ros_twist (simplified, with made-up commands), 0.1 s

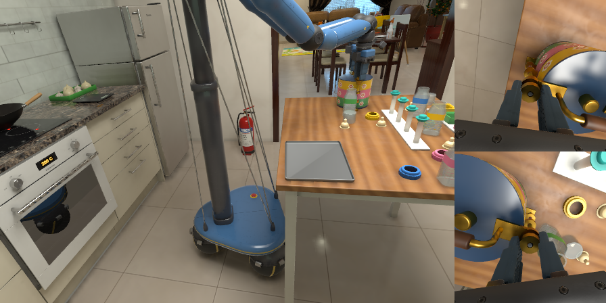R 618 35 173, 0 1 -100, 25 -97 -1, 27. L 666 213 173, 0 0 -100, -18 -98 0, 27. Base. Camera -29 -1204 519, -2 88 -48, 99 -4 -10

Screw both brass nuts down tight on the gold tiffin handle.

right_twist: {linear: {x: 0.000, y: 0.000, z: 0.000}, angular: {x: 0.00, y: 0.00, z: -1.92}}
right_gripper: {position: 0.019}
left_twist: {linear: {x: 0.000, y: 0.000, z: 0.000}, angular: {x: 0.00, y: 0.00, z: -1.92}}
left_gripper: {position: 0.019}
cmd_vel: {linear: {x: 0.000, y: 0.000}, angular: {z: 0.00}}
